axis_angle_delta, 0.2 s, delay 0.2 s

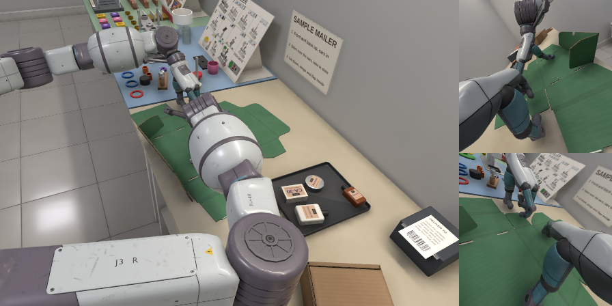R 806 10 -2, -1 10 -100, 91 42 3, 119, tips 22 -45 129, 30 160 130, 6 160 131. L 863 174 14, -1 -20 -98, 4 98 -20, 26, tips 24 -26 134, 25 -91 135, 8 -54 93. Base. Camera 285 -591 690, 53 51 -68, 73 -68 6

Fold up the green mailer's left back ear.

right position: 0.0 -0.1 -1.4; rotation: 0.61 -0.75 -0.25 1.3; thumb: 0.0 0.8 0.6; index: 0.0 0.0 0.1; middle: -0.1 -0.3 0.2
left position: 0.2 -0.1 -1.1; rotation: 0.45 -0.82 0.36 0.5; gripper: 2.6; thumb: 0.0 0.0 0.0; index: 0.0 0.1 0.0; middle: 0.0 0.0 0.0
base: 0.0 0.0 0.0
